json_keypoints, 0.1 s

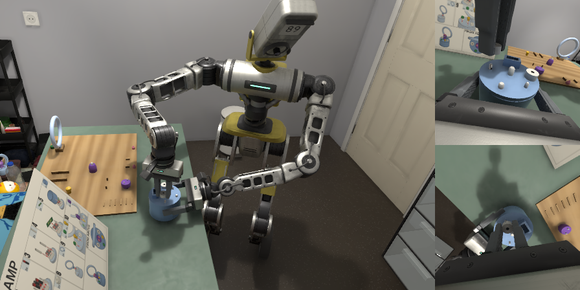R 527 -223 115, 0 0 -100, 3 -100 0, 22. L 491 -230 49, 40 -89 -20, -91 -41 -1, 103. Base. Camera 1208 40 798, -82 -13 -56, -22 97 9
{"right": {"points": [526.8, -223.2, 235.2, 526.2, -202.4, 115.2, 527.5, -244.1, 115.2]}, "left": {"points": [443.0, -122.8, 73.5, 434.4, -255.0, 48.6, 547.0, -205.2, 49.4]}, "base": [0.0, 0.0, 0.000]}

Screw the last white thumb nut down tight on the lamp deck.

{"right": {"points": [525.3, -218.0, 225.5, 523.0, -201.2, 105.6, 527.5, -234.7, 105.5]}, "left": {"points": [442.9, -123.0, 73.7, 438.2, -253.7, 48.8, 543.5, -206.7, 49.4]}}
